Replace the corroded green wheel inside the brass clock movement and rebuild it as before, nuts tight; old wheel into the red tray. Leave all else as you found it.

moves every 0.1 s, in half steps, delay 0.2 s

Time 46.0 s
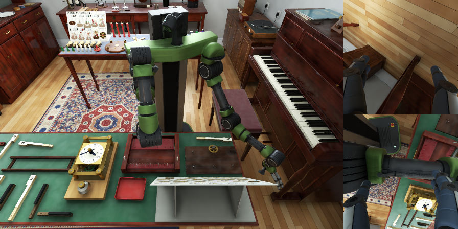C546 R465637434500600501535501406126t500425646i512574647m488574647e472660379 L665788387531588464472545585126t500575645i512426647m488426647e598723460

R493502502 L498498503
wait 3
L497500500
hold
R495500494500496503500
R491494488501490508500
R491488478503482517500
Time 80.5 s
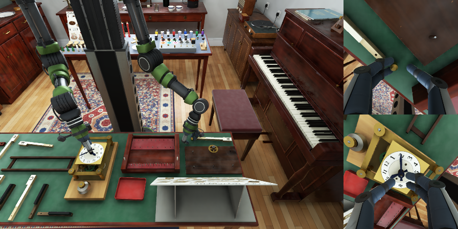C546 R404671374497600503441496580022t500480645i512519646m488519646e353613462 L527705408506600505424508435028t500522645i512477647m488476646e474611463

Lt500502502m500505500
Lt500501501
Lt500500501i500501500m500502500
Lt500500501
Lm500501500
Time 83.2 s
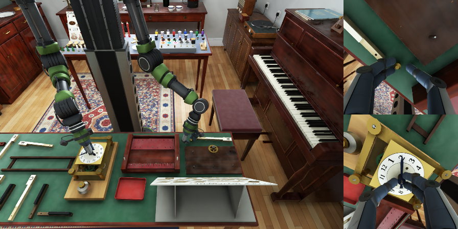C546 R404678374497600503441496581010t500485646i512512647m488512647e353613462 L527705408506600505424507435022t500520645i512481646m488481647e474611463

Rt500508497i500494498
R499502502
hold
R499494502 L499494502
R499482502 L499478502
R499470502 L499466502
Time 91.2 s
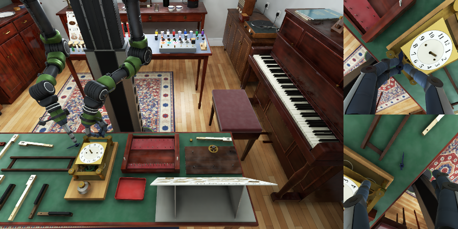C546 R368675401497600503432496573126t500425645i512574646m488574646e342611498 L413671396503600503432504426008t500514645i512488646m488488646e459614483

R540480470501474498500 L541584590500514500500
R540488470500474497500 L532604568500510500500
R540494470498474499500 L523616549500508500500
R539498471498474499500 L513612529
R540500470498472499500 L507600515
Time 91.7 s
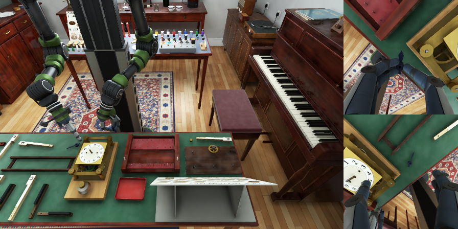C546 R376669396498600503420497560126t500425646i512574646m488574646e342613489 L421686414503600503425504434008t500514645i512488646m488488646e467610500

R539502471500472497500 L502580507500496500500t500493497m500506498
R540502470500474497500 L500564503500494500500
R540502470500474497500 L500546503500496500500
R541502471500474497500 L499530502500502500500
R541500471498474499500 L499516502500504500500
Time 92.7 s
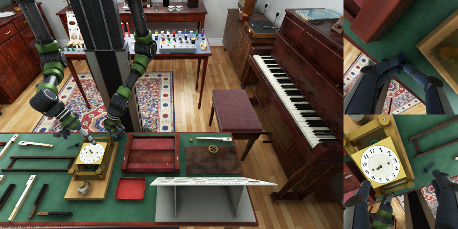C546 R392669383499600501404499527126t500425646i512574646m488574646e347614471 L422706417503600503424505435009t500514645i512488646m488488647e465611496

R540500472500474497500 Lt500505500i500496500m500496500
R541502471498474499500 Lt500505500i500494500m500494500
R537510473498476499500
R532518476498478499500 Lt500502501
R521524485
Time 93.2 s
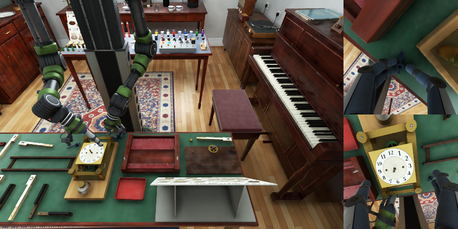C546 R400669377500600500400500509126t500425646i512574646m488574646e351613461 L422705417503600503424505435020t500520645i512482646m488482647e466611497

R510526493500492500500
R504522498
R502514501
hold
hold
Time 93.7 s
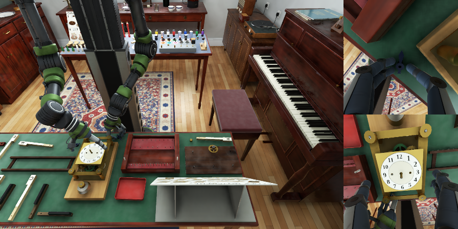C546 R404673375500600500400500501126t500425646i512574646m488574646e354611455 L422705417503600503424504435023t500521645i512480646m488480647e466611497

hold
R499502502 Lt500501500
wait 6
L497504500
hold
hold
hold
R499530502 Lt500502501
R497554500
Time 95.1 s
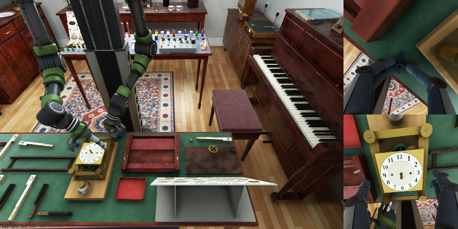C546 R404674375500600500400500501126t500425646i512574646m488574646e354611455 L422705417503600503424504435023t500520645i512480646m488480647e466611497

R497566500
R499558502
R499538502
Lt500503501
hold
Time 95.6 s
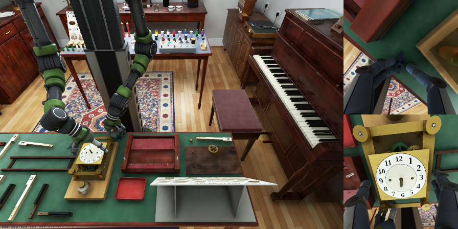C546 R403682375500600500400500501126t500425646i512574646m488574646e355611453 L422705417503600503424504435023t500520645i512480646m488480647e466611497

Rt500504500i500495500m500495500
Rt500512500i500488500m500487500
Ri500488500 Lt500503501
Rt500511500i500489500m500489500
Rt500504502i500496502m500496502
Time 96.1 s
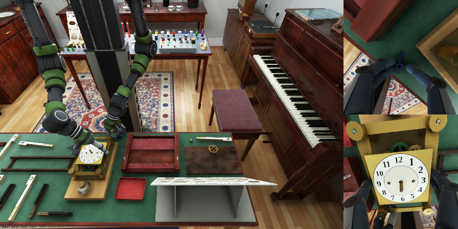C546 R403684375500600500400500501123t500429646i512569647m488569647e355611453 L422705417503600503424504435023t500520645i512480646m488480647e466611497

Rt500517505i500486504m500486504 Lt500504501
Rt500531504i500476504m500476504
Rt500535503i500472503m500472503
Ri500471503m500471503
Rt500534502
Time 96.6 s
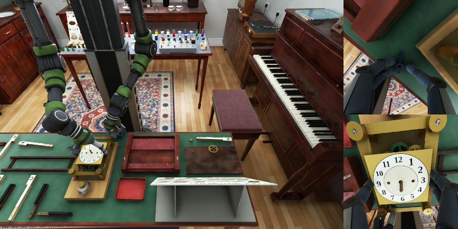C546 R403684375500600500400500501115t500434646i512566647m488566647e355611453 L422705417503600503424504435023t500521645i512480646m488480647e466611497

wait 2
R499490502 L500488500
R499476502 L500472500
R500460500 L500462500t500501500
R502452501 L500458503i500497500m500498500
R500454503 L500446503
R500456503 L500426500500502500500i500498500m500498500
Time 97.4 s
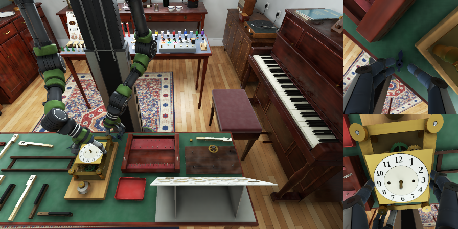C546 R403681374500600500400500501113t500435646i512566647m488566647e354611454 L422702416503600503424505435026t500524646i512480646m488480647e466611498

R499466502 L498402489500510500500
R497472500 L497388473500520500500
R479476502 L496402455499534502500
R456474500 L495430442500544503500
R418480500 L496460435500550503500
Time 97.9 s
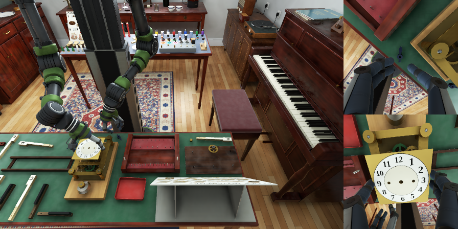C546 R403673375500600500400500501113t500435646i512566647m488566647e354611455 L422686415503600503421504438028t500523646i512478646m488478647e467610501

R390488498 L497482430502552501500
R371498500 L495494429502552501500
R364504499 L495498429500552503500
R364516502 L495498429500552503500
R367530502 L495498429500552503500
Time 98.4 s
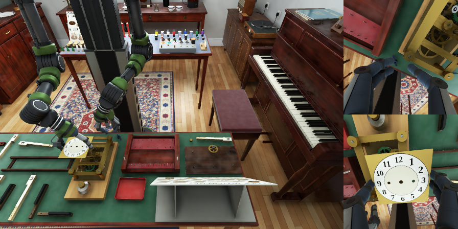C546 R388670374500600500400500501113t500435646i512566647m488566647e350612458 L421677402503600502406503467028t500523646i512478646m488478647e460613489

R379554503 L496500428499552502500
R392576502 L498500429499552502500
R417600501 L498500429499552502500
R440612501 L497500430500552503500
R464610501 L497500430500552503500
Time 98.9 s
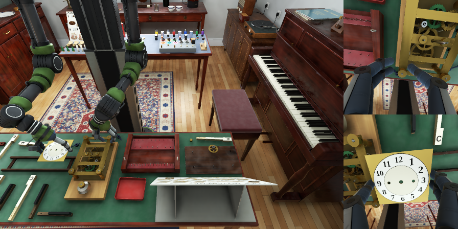C546 R362677374501600500400501501113t500435646i512566647m488566647e345613460 L421677388502600501400502502028t500523646i512478646m488478647e455614471

R482598501 L498498429500552503500
R493572502 L498498429499552502500
R498550503 L497498430499552502500
R500534503 L497500430500552500500
R500526503 L497498430500552500500
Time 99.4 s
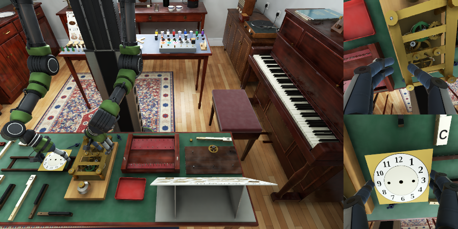C546 R354698373500600500400500501113t500435646i512566647m488566647e344611454 L420677373501600501407500538028t500523646i512478646m488478647e451610450

R500524503 L495498429499552502500
R502522501 L495498432499552502500
R502516501 L497498440499546502500
R502510501t500525503i500478503m500478503 L498500452500538500500
Rt500508502i500493502m500493502 L499500467500524500500
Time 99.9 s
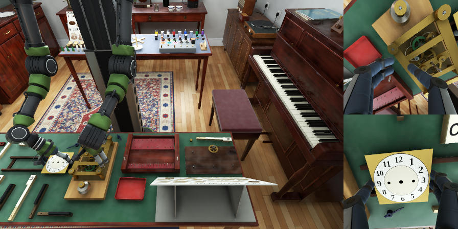C546 R354704373500600500400500501113t500435646i512566647m488566647e343611451 L419677358500600500427500568028t500523646i512478646m488478647e447601429

Rt500499500i500501500m500501500 L500500483500514500500
Rt500498500i500502500m500502500 L500500493
Rt500497500i500503500m500503500
Rt500497500i500504500m500504500
Rt500494500i500505500m500505500
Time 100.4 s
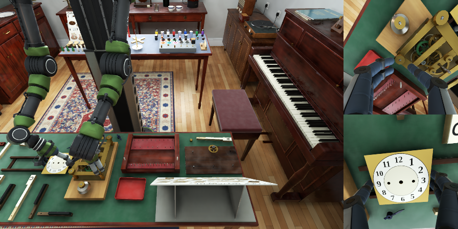C546 R354705373500600500400500501118t500432646i512568647m488568646e343611450 L419676352500600500440500580028t500523646i512478646m488478647e445593418

Ri500504500m500504500
hold
hold
Rt500499500
hold
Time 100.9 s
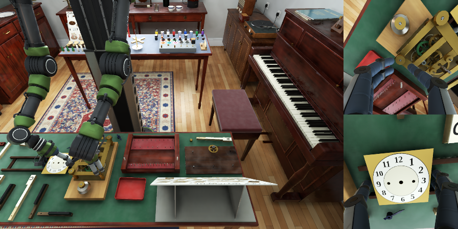C546 R354705373500600500400500501126t500425646i512574646m488574646e343611450 L419676351500600500440500580028t500523646i512478646m488478647e445593418

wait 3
L502500501
hold
hold
R502486501
R502470501
R502462501
R500464503t500505500i500495500m500495500
R500468503t500512500i500488500m500487500
R500466503i500488500
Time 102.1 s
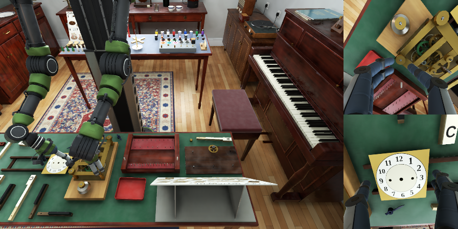C546 R354701373500600500400500501126t500425646i512574646m488574646e344611452 L419676351500600500440500580028t500523646i512478646m488478647e445593418

R502458504500502500500t500510499i500489500m500489500
R505446506500504500500t500510500i500489500m500488500
R511438508500508500500t500511500i500489500m500488500
R516432512500512500500t500511500i500489500m500488500
R523436517500518500500t500511500i500489500m500488500
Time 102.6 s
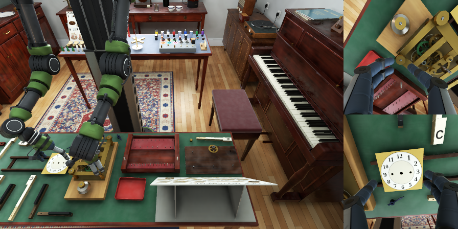C546 R355692374500600500400500502097t500441646i512556647m488555647e344612456 L419676351500600500440500580028t500523646i512478646m488478647e445593418

R527444520500522500500t500511500i500488500m500488500
R532456524500524500500t500511500i500488500m500488500
R534464525500526500500t500511500i500488500m500488500
R534474525500526500500t500511500i500488500m500488500
R534482525500526500500t500512500i500488500m500488500
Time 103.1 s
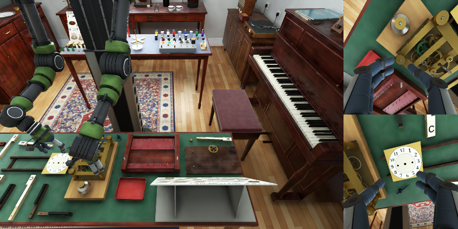C546 R359680377500600500401500515064t500458646i512539647m488538647e345614465 L419676351500600500440500580028t500523646i512478646m488478647e445593418

R534488525498526499500t500512500i500488500m500489500
R534492525498526499500t500511500i500494500m500495500
R534496525498526499500t500506500i500495500m500496500
R534498525500526500500t500504499i500496499m500496499
R534500525500526500500t500510497i500491498m500491498
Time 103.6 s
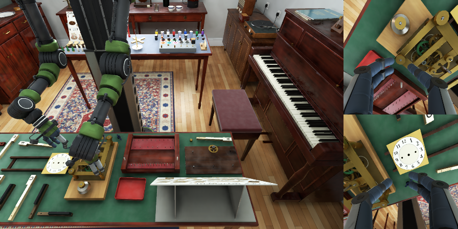C546 R366677382500600500406500533033t500474646i512525647m488524647e346614473 L419676351500600500440500580028t500523646i512478646m488478647e445593418

R534500525500526500500t500501500i500499500m500499500
R534500525500526500500
R534500525500526500500m500504501
R534500525498526499500
R534502525498526499500t500499500
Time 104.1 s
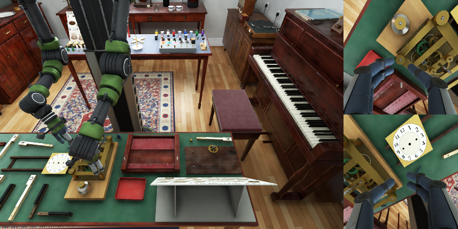C546 R372676386500600500413500549026t500478645i512521646m488521646e345614480 L419676351500600500440500580028t500523646i512478646m488478647e445593418

R534500525498528499500
R534500525500528500500
R534500525500526500500
R533500522500526500500
R534502525500526500500
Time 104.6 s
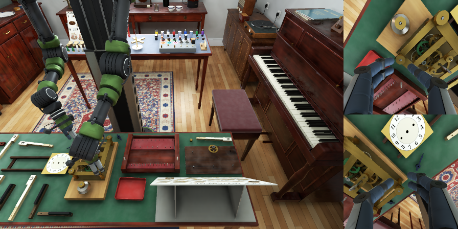C546 R379676391500600500424500565028t500477646i512522647m488522647e343614486 L419676351500600500440500580028t500523646i512478646m488478647e445593417

R534502525500526500500
R532500524500526500500
R531500523498524499500
R526500519498520499500
R518502516498514499500
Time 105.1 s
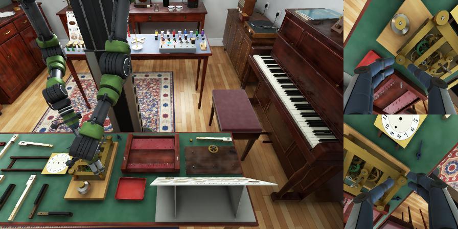C546 R385676396499600500437500577028t500476646i512522647m488522647e340613488 L419676351500600500440500580028t500523646i512478646m488478647e445593417

R512502511500508500500
hold
R503502502500502500500
hold
hold
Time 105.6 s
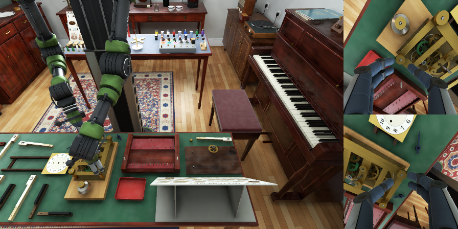C546 R388676398500600500443500582028t500476646i512522647m488522647e339613489 L419676351500600500440500580028t500523646i512478646m488478647e445593417

hold
R500500503
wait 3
R498514503 L497512500
R496528505t500505500i500496500m500496500 L496526499t500495500i500504501m500505500
R496542505i500495500m500495500 L496538499t500494500i500505501
R498546503t500505500i500495500 L497544500t500494500i500505500m500506500
R499534502t500505500i500495500m500495500 L497534500t500494500i500506500m500506500
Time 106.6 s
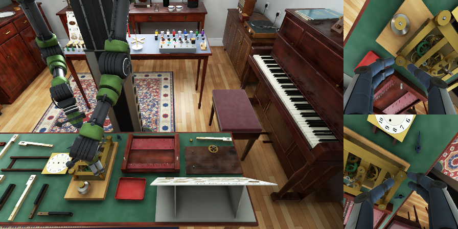C546 R388678398500600500443500582025t500478646i512521647m488521647e339613489 L419678351500600500440500580025t500521646i512479647m488480647e445592416

Rt500505500i500495500m500495500 L499520502t500494500i500507500m500506500
R500510503t500501500i500495500m500498500 Lt500498499i500501499m500501499
R500506503500492500500t500505498i500496499m500497499 L502506501500492500500t500492497i500505498m500504498
R499506504502462501500t500511495i500493497m500493497 L502506501500462500500t500487494i500508496m500508496
R500506503502430501500t500516493i500490495m500490496 L500506500500428500500t500484493i500512495m500512496
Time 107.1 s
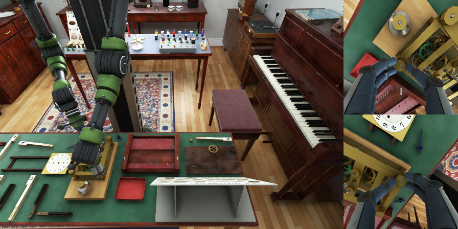C546 R388683398500600499443500582017t500481646i512516647m488517647e339613489 L418683351500600500440500580017t500518647i512483647m488484647e444588412

R502504504502398501500 L500504500498396499500m500511496
R502504504500376500500 L500504500497374500500i500511496
R501502506500362497500i500492497m500492497 L500502500499360502500i500510497
R501502506500356497500t500514495i500491497 L501502498499352502500
R499502504500354497500 L503502500499350502500
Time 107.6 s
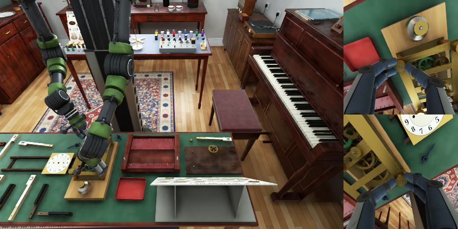C546 R388683398498600500408498540015t500483645i512515646m488515646e342614486 L418683351501600500406501535015t500517645i512484646m488485646e447597423

R499502504501352498500 L503502500499348502500
R499502504503356500500 L503502500496354502500
R499502504503364500500 L502502501496360502500
R499502504503380500500 L502502501496378502500
R500502503503418500500 L502502501496416502500
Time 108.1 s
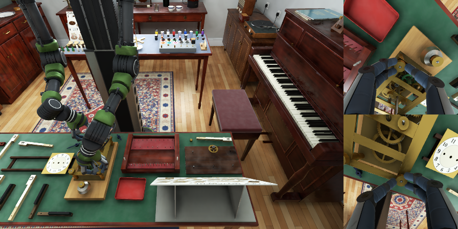C546 R388683399500600498416499446015t500483645i512515646m488515646e347614473 L418683350501600501421502439015t500517645i512484646m488485646e449607441

R500502503503464500500t500510497i500493498m500494498 L502502501497464500500t500489496i500507498m500507498
R500502503502522501500t500503499i500498499m500498499 L500502503497524500500t500497499i500502499m500502499
R502502501502570501500t500499500i500501500m500501500 L500504503500572500500t500501500i500499500m500499500
R502504501502606501500t500497500i500502500m500502500 L500504503500608500500t500503500i500498500m500498500
R502504501500628500500t500496500i500503500m500502500 L500502503499630502500t500503500i500497500m500497500
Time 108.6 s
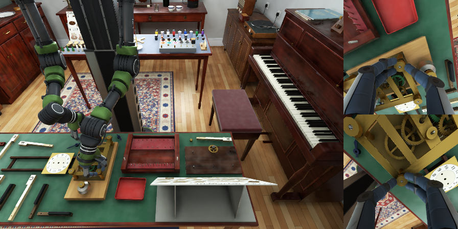C546 R388683399500600499439500421016t500483645i512516646m488516646e349613465 L418683350501600500446501416016t500517645i512483647m488485646e448609447

R502502501500638500500 L499500502499642502500t500502500i500497500m500497500
R500500503498644499500 L498498503499648504500
R502500501498644499500 L498500503500650503500t500501500
R500500500497644498500i500501500m500501500 L498500503500650503500i500499500
R501500498497638498500 L499498502500642503500
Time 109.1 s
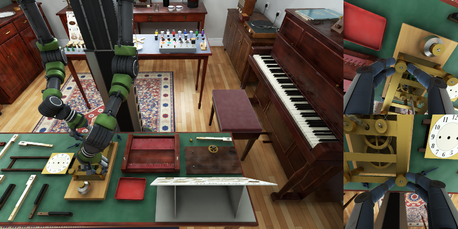C546 R388684399498600501400499497022t500479645i512519646m488518646e345614477 L419684351502600500401502490023t500521646i512481647m488481646e449605436

R500500500497630498500m500501500 L499498502503634502500
R503500500497612498500t500499500i500496500m500496500 L498498503503614502500t500495500i500505500m500504500
R503498500497576498500 L498498503502578501500
Ri500495500 Lt500495500i500505500m500504500
R503500502498514499500i500495500m500496500 L500500503500514500500t500501500i500505500m500499500
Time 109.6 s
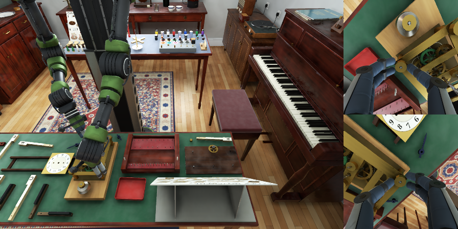C546 R388684398499600501435498576023t500478645i512518646m488518646e340613488 L418683351500600500431500573021t500520646i512482647m488482646e445592416

R502502504498492499500i500495500m500501500 L500500503500492500500t500498499i500502499m500501499
R502502504500456500500t500502500i500499500m500499500 L500502500500456500500t500492497i500505498m500506498
R500502503500422500500t500507498i500496498m500496498 L500502500500420500500t500488495i500508496m500509497
R503502502500392500500t500511496i500492496m500492497 L500502500500390500500t500490497i500508497
R504502501498374499500i500493497 L500500500500370500500t500491497
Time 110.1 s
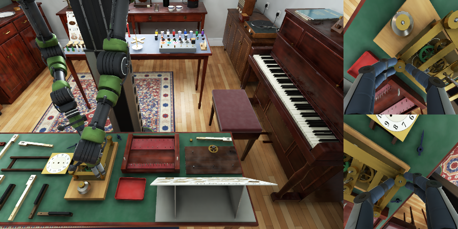C546 R388683399499600500438499578020t500478645i512515647m488516646e339613489 L418683351500600500435500576017t500518645i512484647m488483646e444590414

R504500501500362497500t500508497i500495498m500496499 L500500500499358502500t500489496i500508497m500508497
R503500502500356497500 L500500500499354502500t500488495i500508497m500509497
R503500502500354497500t500508498i500494498m500496499 L502500501498352503500t500487495i500509497
R502500504500354497500i500493497m500495498 L502500501499352502500
R502500504501360498500t500509497i500492497m500494498 L502500501497356500500
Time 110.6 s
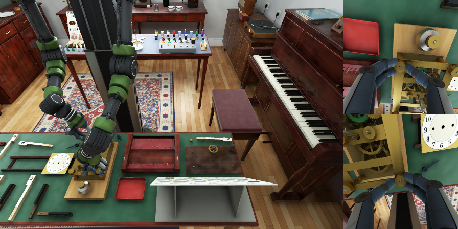C546 R388684399499600500400499497015t500481644i512514646m488513645e344614481 L418683351501600501400501491014t500517645i512486646m488485646e449603432

R502500504503368500500i500491497m500493498 L502500501497364500500
R502500504503388500500 L500500500496386502500
R502500504503426500500t500509497i500490497m500492497 L500500500496426502500
R502500504501476498500t500506498i500494498m500495498 L502500501497476500500t500492497i500505498m500506498
R502500504500536500500t500501500i500499500m500499500 L500500503498536499500t500499500i500501500m500501500
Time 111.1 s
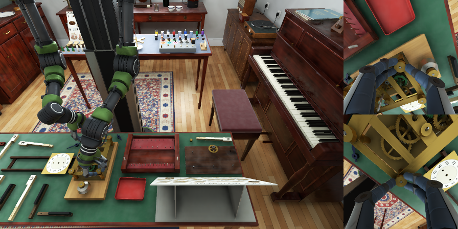C546 R388684399500600499435499424015t500482644i512514646m488514646e349614467 L418683350500600502442502419014t500517645i512486646m488485646e449609446

R502500504500580500500t500498500i500501500m500501500 L500500503498582499500t500502500i500499500m500499500
R503502502500614500500t500497500i500502500m500501500 L500500503498614499500t500503500i500498500m500498500
R502502501500632500500 L499502502499634502500i500497500m500497500
R502502501500642500500 L499500502499644502500
R502500501501646498500t500501500 L496500502500648503500
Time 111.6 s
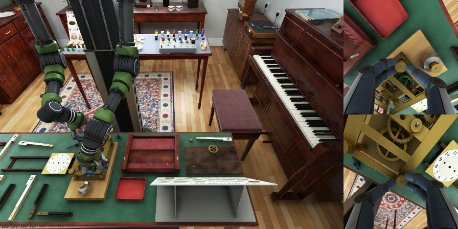C546 R388683399500600499417499444019t500480644i512517647m488516646e348614469 L419683351502600501421502438020t500521645i512484646m488483646e449608445

R502500501500648497500t500502500m500499499 L499498502499650504500
R502500501497648498500 L499498502500648503500
R502500501497640498500 L499498502502640504500
R501498498497632498500 L499498502502632501500
R502498497495606496500t500498501i500495500m500498501 L498498503502608501500t500501500i500505500m500504500
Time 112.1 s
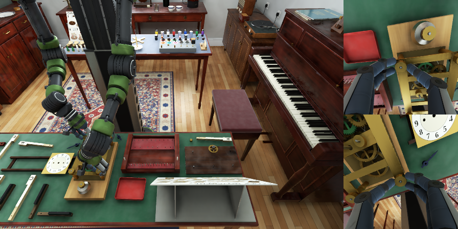C546 R388684399498600502408498538019t500480644i512517646m488516646e343614483 L419684351501600499406501534022t500521645i512482647m488481646e448600428

R502498497495570496500t500498501 L498498503502570501500
Rm500497501 Li500505500m500504500
R502500501496512499500t500501500i500499500m500499500 Li500501499m500499500
R502500501497486500500t500507498i500495498m500495498 L500502503500486500500t500497499i500503498m500502499
R502502501499450502500t500512496i500491496m500492496 L499502502500448500500t500492498i500507497m500506498
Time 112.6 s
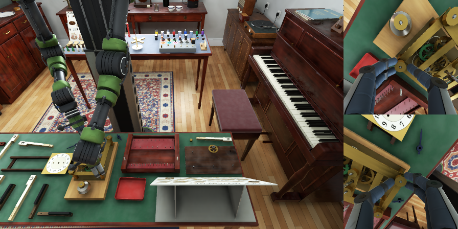C546 R388684398500600501442499581020t500478645i512515647m488516647e339613488 L418683351500600499439500579021t500522645i512484647m488483647e444589413

R502502501500416500500t500513495i500489495m500490496 L500502500500412500500t500487496i500511496m500511496
R502500501500388500500 L500502500500384500500i500511496
R503500502500370497500t500511496 L499500502500366500500t500489496i500510497m500511496
R503500502500360497500t500512496i500490497 L499500502499358502500m500510497
R503500502500356497500 L499500502499352502500
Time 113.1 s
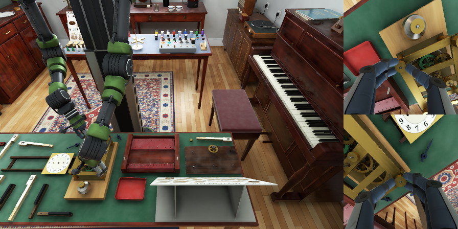C546 R388684399499600501413498549016t500481644i512514646m488514646e341613487 L418683351501600500411501545015t500518644i512487646m488485646e447595420

R503500502500354497500t500509497i500491497m500493498 L499500502499352502500
R502500504500354497500t500507498i500491497m500494498 L500500500499352502500
R502500504501360498500t500509497i500490496m500493497 L500500500498358503500
R502500504501368498500t500510497i500489496m500491497 L500500500496366502500
R502500504503396500500t500505498i500494498m500495498 L498500499496392502500t500494498i500504498m500505498
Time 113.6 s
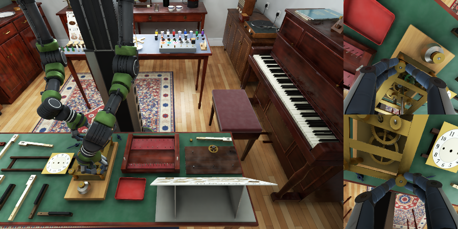C546 R388684399500600499411499455016t500481644i512515647m488514646e346614474 L418683350502600501414502448014t500518644i512487646m488485646e449607440

R502500504502436501500t500499500i500499500m500499500 L498500499496434502500t500499500i500499500m500501500
R502500504502470501500t500498500i500501500m500501500 Lt500502500i500498500m500499500
Rt500497500i500502500m500502500 Lt500503500i500498500m500498500
Lt500503500
Rt500499500 Lt500501500
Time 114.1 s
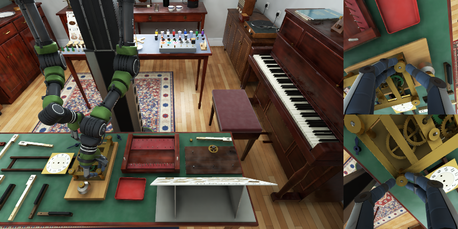C546 R388683399501600500448500415020t500480644i512518647m488517647e350613464 L419683350500600500456500410018t500519644i512485647m488482647e448609447

Rt500502500i500499499m500499499 Lt500498500
Rt500502500m500498499 Lt500498500m500501499
R502502501500502500500i500498499 L500502503500502500500
R502502501500512500500 L499502504500510500500
R501502498500526500500 L499502504500526500500
R500502500500552500500m500498499 L499502504500554500500
R500502500499580502500 L500502503500582500500i500501499
